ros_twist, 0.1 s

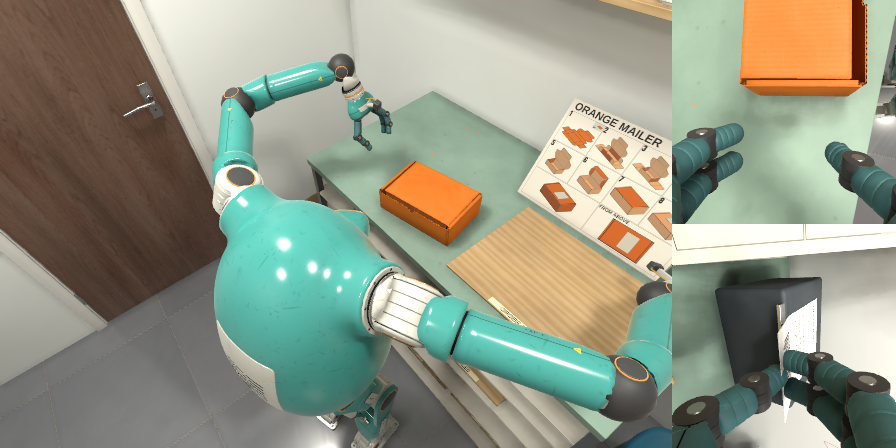R 577 -659 86, 81 -37 -45, 44 -14 89, 0, tips 0 -6 144, 12 6 146, -12 5 146. L 500 203 189, 13 -36 -93, -98 7 -17, 60, tips 0 39 146, 12 -37 147, -12 -38 146. Base. Camera -281 -439 979, 43 50 -75, 65 -75 -12

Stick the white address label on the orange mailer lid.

right_twist: {linear: {x: -0.033, y: 0.007, z: 0.100}, angular: {x: 0.00, y: 0.00, z: 0.00}}
right_gripper: {position: 0.000}
right_thumb: {thumb_x: 0.000, thumb_y: 0.000, thumb_z: 0.000}
right_index: {index_x: 0.000, index_y: 0.000, index_z: 0.000}
right_middle: {middle_x: 0.000, middle_y: 0.000, middle_z: 0.000}
left_twist: {linear: {x: 0.000, y: 0.000, z: 0.000}, angular: {x: 0.00, y: 0.00, z: 0.00}}
left_gripper: {position: 0.061}
left_thumb: {thumb_x: 0.000, thumb_y: 0.000, thumb_z: 0.000}
left_index: {index_x: 0.000, index_y: 0.000, index_z: 0.000}
left_middle: {middle_x: 0.000, middle_y: 0.000, middle_z: 0.000}
cmd_vel: {linear: {x: 0.000, y: 0.000}, angular: {z: 0.00}}
